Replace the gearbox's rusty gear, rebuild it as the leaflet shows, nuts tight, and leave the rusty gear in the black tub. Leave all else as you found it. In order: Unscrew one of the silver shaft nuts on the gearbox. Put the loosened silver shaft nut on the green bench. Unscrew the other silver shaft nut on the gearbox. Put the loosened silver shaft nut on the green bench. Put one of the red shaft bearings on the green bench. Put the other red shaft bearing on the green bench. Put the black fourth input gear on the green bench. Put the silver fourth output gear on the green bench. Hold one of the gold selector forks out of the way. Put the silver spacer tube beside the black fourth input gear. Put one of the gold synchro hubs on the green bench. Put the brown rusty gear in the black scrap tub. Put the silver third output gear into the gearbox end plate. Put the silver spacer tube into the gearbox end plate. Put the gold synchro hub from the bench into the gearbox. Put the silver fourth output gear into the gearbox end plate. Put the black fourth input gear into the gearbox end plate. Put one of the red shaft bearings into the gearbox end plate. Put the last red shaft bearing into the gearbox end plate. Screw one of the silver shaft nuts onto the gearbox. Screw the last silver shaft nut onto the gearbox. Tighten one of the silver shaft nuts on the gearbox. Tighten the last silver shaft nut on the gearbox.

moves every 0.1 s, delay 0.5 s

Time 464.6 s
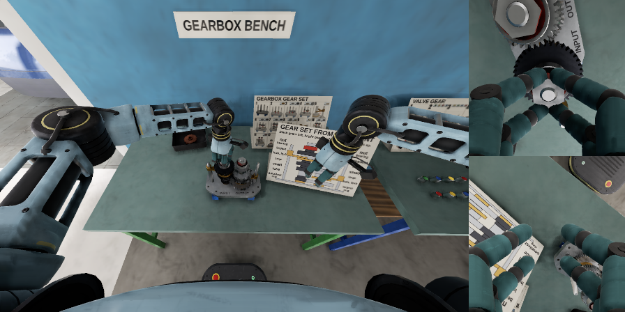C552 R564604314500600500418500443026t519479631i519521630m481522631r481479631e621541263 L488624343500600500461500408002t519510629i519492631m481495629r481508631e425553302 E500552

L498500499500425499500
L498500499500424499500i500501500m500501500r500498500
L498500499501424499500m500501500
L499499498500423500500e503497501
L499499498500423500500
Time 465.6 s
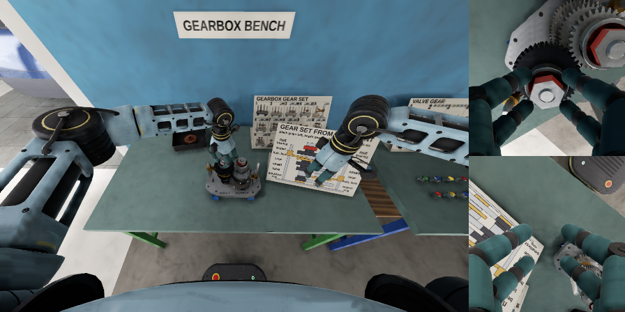C552 R564604314500600500418500443026t519479631i519521630m481522631r481479631e620541263 L488624343500600500584500446027t518522631i519478631m481478631r481521631e425553302 E500552

L499499498500424500500
L499499498500423500500
L499500499500423500500
L499500499500423500500e503497501
L499500499500424500500
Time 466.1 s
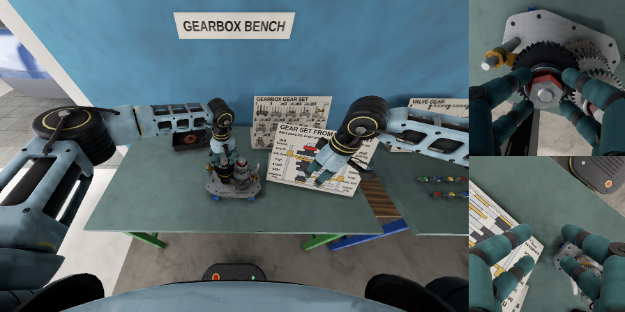C552 R564604314500600500418500443026t519479631i519521630m481522631r481479631e620541263 L488624343500600500590500543027t518522631i519479631m481478631r481521631e425553302 E500552

L499499499500424500500
L499499499500424499500
L499499499500424499500
L499499499500423500500
L499499499500423500500t500496500i500504500m500504500r500496500
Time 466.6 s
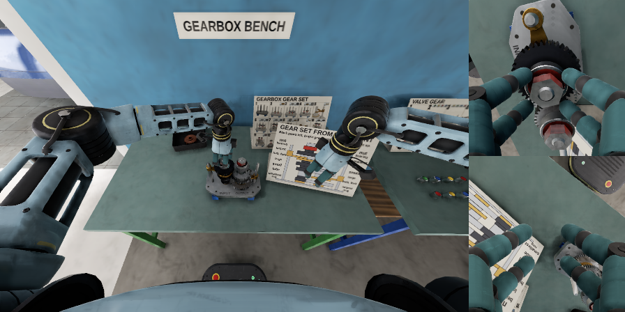C552 R564604314500600500418500443026t519479631i519521630m481522631r481479631e620541263 L488624343500600500511500599027t518522631i519479631m481478631r481521631e425553302 E500552

L499499499500423500500
L499499499500436500500t500496500i500504500m500504500
L499500499500457500500t500496500i500504500m500504500r500496500
Lt500501500i500504500m500504500r500496500
Lt500501500i500504500m500504500r500496500
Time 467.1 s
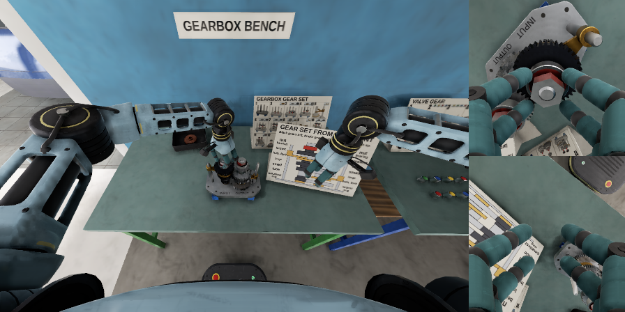C552 R564604314500600500418500443026t519479631i519521630m481522631r481479631e620541263 L488624343500600500422500563027t518521631i519479631m481478631r481521631e425551302 E500552

Li500504500m500504500r500496500
Li500504500m500504500r500496500
Li500504500m500504500r500496500
L498499498500512500500i500504500m500504500r500496500
L498499498500533500500i500499500m500504500r500501500
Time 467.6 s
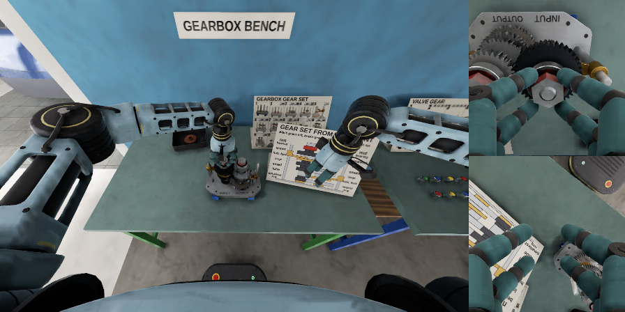C552 R564604314500600500418500443026t519479631i519521630m481522631r481479631e620541263 L488624343500600500400500500017t518517631i519484631m481484631r481515631e426551302 E500552

L498499498500554500500m500504500
L499500499500567500500m500502500
L499500498500573500500t500493498i500513496m500509496r500488496
L499500498500575500500t500486495i500524489m500519490r500477490e501500500
L498500498500575500500t500479491i500533481m500527482r500468482
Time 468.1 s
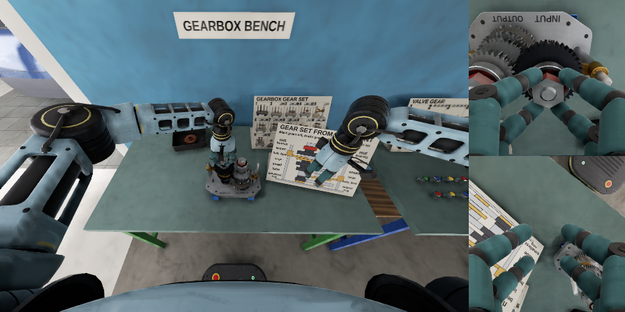C552 R563604314500600500418500443026t519479631i519521630m481522631r481479631e620541263 L488624343500600500400500504014t518519631i519488631m481490631r481512631e426551302 E500552

L498500499500575500500t500481491m500524484r500472483
L498499500501575500500r500473483
L498499500501575500500t499488494
L498499500501575500500
L498499500500575500500
